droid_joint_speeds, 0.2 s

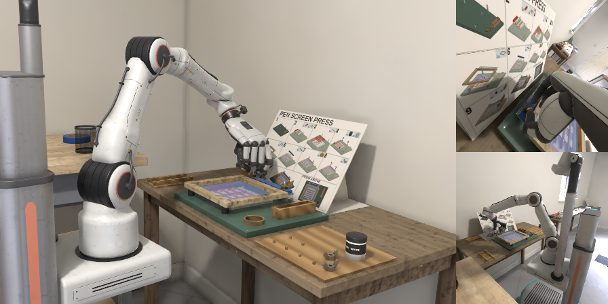R joints -20 22 92 -67 95 86, 621 58 60, -1 -3 -100, 13 -99 2, 10, tips 24 44 155, 25 89 156, 9 62 105, -14 58 90, -31 56 83. Torso joints 351. Base. Camera -494 -1095 455, 64 74 -20, 76 -65 3

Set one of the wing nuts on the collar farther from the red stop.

[0.05, -0.32, 0.36, 0.01, 0.02, 0.07, 0.93, 0.000, 0.000, 0.000, 0.000, 0.000, 0.000, 0.000, 0.000, 0.000, 0.000, -0.001, 0.008, 0.000, 0.000, 0.000, 0.000, 0.000, 0.000, 0.00]
